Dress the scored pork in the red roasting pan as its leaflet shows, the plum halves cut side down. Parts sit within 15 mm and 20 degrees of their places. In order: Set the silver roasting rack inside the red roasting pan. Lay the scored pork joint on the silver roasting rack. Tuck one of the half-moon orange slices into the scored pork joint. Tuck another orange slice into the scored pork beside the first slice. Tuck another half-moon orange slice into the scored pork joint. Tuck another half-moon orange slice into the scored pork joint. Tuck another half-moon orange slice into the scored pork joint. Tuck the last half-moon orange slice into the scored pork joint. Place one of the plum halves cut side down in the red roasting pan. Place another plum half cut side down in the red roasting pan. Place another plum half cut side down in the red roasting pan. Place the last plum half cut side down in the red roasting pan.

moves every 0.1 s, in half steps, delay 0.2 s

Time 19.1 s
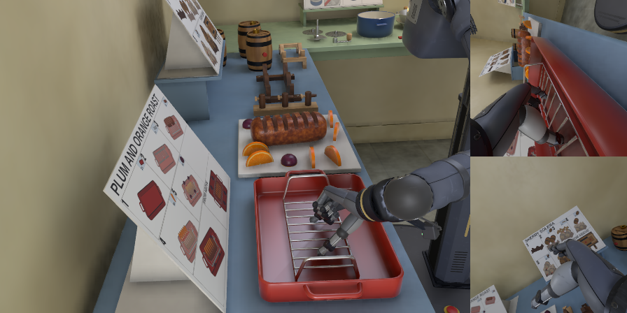C529 R532538610446535423417495556096t515488623i521606624m504606625r487607622l472604602e622567685 L530640421433574501499500400057t515502625i515404625m506456567r490459559l478460553e627598434

L500452502m500500504r500501504e509482486
L500436508m500499503r500502504
L500424529r500500502l501500502
L500422553502500498500m500500501r500500502
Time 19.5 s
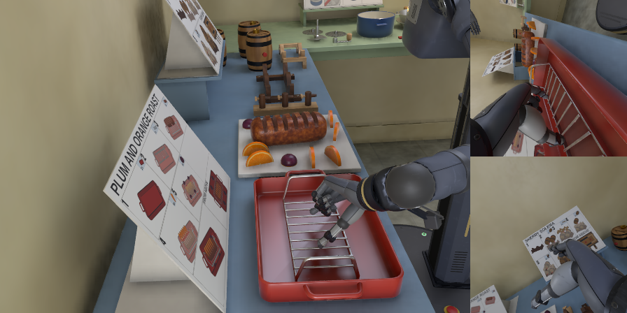C529 R532538610446535423417495556096t515488623i521606624m504606625r487607622l472604602e622567685 L530630422433574500499500400058t515503624i515404625m506457573r490460564l478461558e629595432

L500434576503498495500
L499450588505498493500
L499468597507498492500
L498478601508498490500e502498500
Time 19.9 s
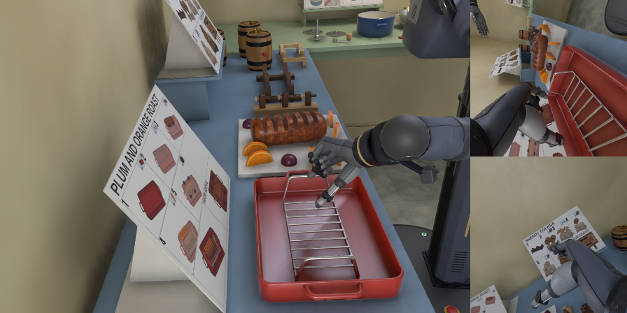C529 R532538610446535423417495556096t515488623i521606624m504606625r487607622l472604602e622567685 L530616437435576501500501400058t515503624i515404625m506456574r490460566l479461559e632594431

L498486603508498490500e498498498
L498490603508498490500e491500498
L498492603507498492500
L498492603507498492500
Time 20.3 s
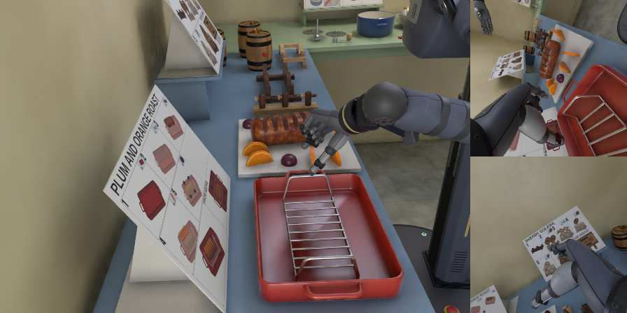C529 R532538610446535423417495556096t515488623i521606624m504606625r487607622l472604602e622567685 L530613459441581503503506400058t515503624i515404625m506457574r490460566l479461559e631594431

L498492603508498490500
L498492603508498490500
L498494603506498490500
L498494603506498490500
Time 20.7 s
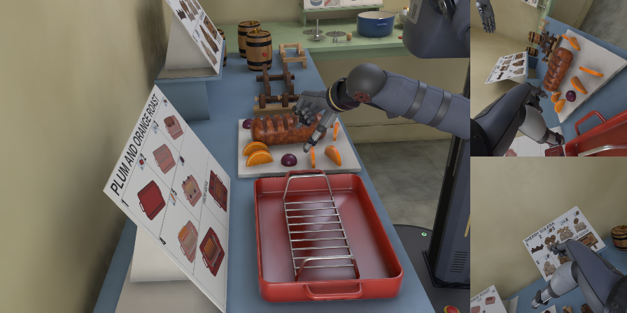C529 R532538610446535423417495556096t515488623i521606624m504606625r487607622l472604602e622567685 L530611481447585506505510401058t515503624i515404625m506457574r490460566l479461559e625594430

L498494603507498492500e441516513
L498494603508498492500e438528526
L498496603508496490500e435536539
L498500601506496490500e433540550
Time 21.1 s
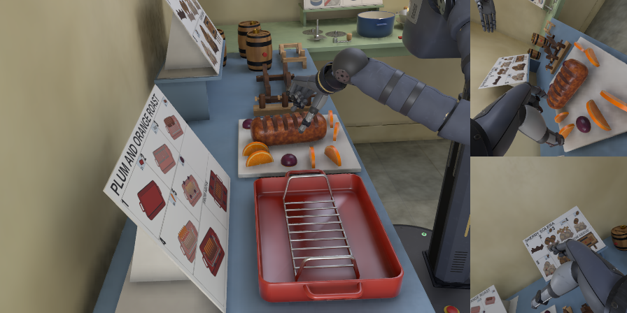C529 R532538610446535423417495556096t515488623i521606624m504606625r487607622l472604602e622567685 L530611501452587508507513401058t515503624i515404625m506457574r490460566l479461559e616595431

L499504595505498493500e443540556
L500508582505500495500e457538555
L500514553
L502520526
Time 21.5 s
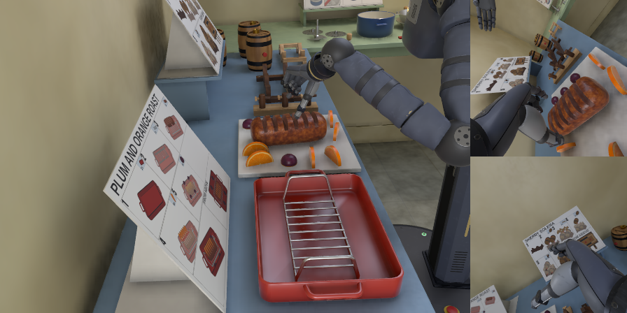C529 R532538610446535423417495556096t515488623i521606624m504606625r487607622l472604602e622567685 L530611522457590511510517402058t515503624i515404625m506457574r490460566l479461559e602603441

L502514508
hold
hold
hold
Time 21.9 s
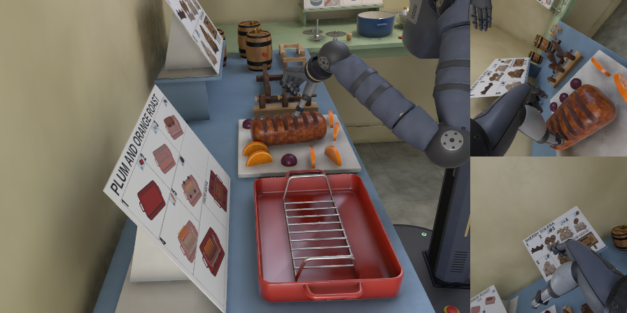C529 R532538610446535423417495556096t515488623i521606624m504606625r487607622l472604602e622567685 L530614528458590512510518402058t515503624i515404625m506457574r490460566l479461559e600607447

hold
L500500500t500501500i501498500m500500504r500500501
Lt500504500i502495500m499495523r500502512l500501504
Lt500507499i504493499m498472544r498488541l500499526
Lt500507499i505493499m498448545r495456554l497476546
Lt500505499m499448528r496432541l492441540
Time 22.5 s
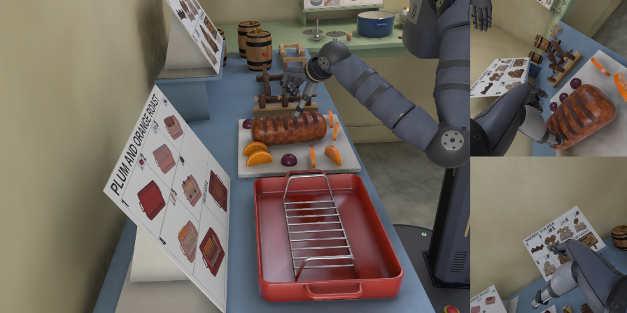C529 R532538610446535423417495556096t515488623i521606624m504606625r487607622l472604602e622567685 L530614527458590512510518402063t515506625i516400625m506456588r490462573l479462562e600607447

Lm500466509r499451518l492436518
Lm500481500r501470500l495457498
Lr501490498l500483494
L500502500l501495497
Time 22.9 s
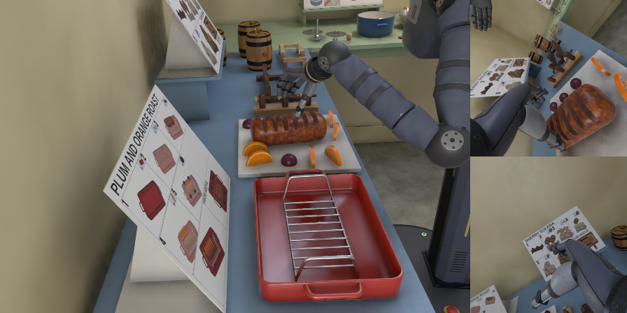C529 R532538610446535423417495556096t515488623i521606624m504606625r487607622l472604602e622567685 L530614528458590512510518402096t515512623i521394624m504403626r486403623l473413609e600607447

L496512499
L492526500
L492546502
L496560501498500500500
